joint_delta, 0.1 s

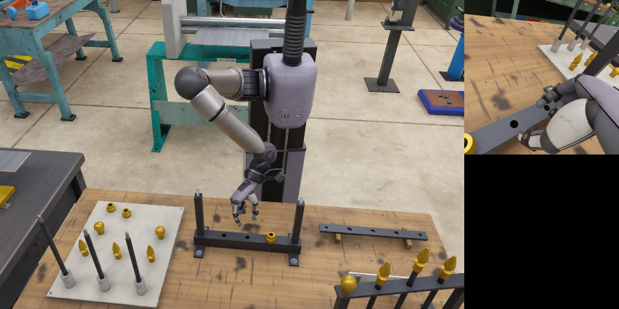R joints 126 38 29 135 51 76 0, 439 -180 85, 39 15 -91, 35 -94 0, 23, tips 12 15 104, 13 64 105, 5 37 62, -8 34 55. Torso joints 829. Base. Camera 1177 -276 906, -79 6 -61, 7 100 0

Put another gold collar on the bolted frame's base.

R478542457500501543576501t500501500i500500500m500500500r500500500
